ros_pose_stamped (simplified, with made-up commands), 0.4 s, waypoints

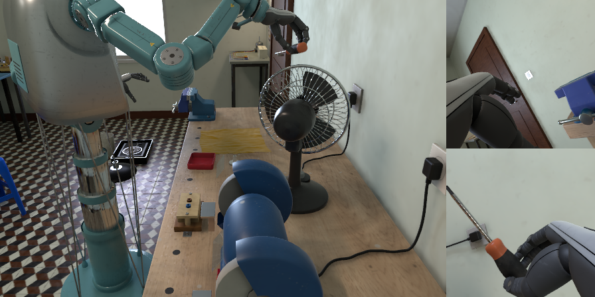R 498 -556 413, 25 -47 -84, 93 -12 34, 25, tips 15 27 124, 21 67 125, 5 67 125. L 365 305 133, 71 -22 -67, -70 -10 -71, 96, tips 15 12 123, 21 -106 124, 4 -106 125. Base. Camera -335 -1312 577, 54 74 -41, 80 -60 -2
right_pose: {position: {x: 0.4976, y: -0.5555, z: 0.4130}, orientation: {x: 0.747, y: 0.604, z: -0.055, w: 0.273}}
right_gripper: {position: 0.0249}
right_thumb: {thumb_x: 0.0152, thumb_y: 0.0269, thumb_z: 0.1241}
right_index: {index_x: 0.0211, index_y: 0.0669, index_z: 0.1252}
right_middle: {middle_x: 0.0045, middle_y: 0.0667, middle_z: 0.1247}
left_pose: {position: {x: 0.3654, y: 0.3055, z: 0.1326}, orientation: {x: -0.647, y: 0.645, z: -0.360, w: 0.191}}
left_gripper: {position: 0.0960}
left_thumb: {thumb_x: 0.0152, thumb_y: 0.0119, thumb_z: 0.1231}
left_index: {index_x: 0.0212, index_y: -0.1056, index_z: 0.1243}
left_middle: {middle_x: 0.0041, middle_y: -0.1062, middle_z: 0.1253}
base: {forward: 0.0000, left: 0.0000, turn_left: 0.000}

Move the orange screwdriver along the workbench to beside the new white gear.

right_pose: {position: {x: 0.4516, y: -0.5158, z: 0.2816}, orientation: {x: 0.872, y: 0.450, z: -0.086, w: 0.172}}
right_gripper: {position: 0.0103}
right_thumb: {thumb_x: 0.0178, thumb_y: 0.0460, thumb_z: 0.1181}
right_index: {index_x: 0.0204, index_y: 0.0535, index_z: 0.1213}
right_middle: {middle_x: 0.0047, middle_y: 0.0612, middle_z: 0.1232}
left_pose: {position: {x: 0.3653, y: 0.3057, z: 0.1326}, orientation: {x: -0.647, y: 0.645, z: -0.359, w: 0.191}}
base: {forward: -0.0001, left: -0.0002, turn_left: 0.000}
